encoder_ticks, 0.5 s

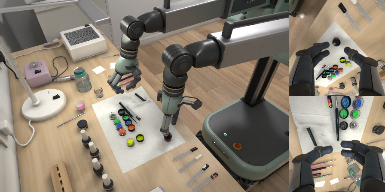R joints -1 92 245 1 -77 -5, 778 -155 69, 26 2 -97, 96 10 26, 17, tips 0 -18 130, 12 16 131, -12 16 130. L joints -8 92 244 -1 -88 -132, 727 75 67, 8 1 -100, 76 64 7, 35, tips 0 27 145, 12 -26 147, -12 -26 147. Torso joints 535. Camera 969 418 602, -31 -65 -69, -87 48 -6
2039,3092,245,2062,1175,1990,17,0,-18,130,12,16,131,-12,16,130,1952,3099,244,2034,1050,550,35,0,27,145,12,-26,147,-12,-26,147,535

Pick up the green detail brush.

2033,3057,271,2059,1204,1998,17,0,-18,130,12,16,131,-12,16,131,1925,3110,200,2004,1095,1343,36,0,27,145,12,-26,147,-12,-26,147,535
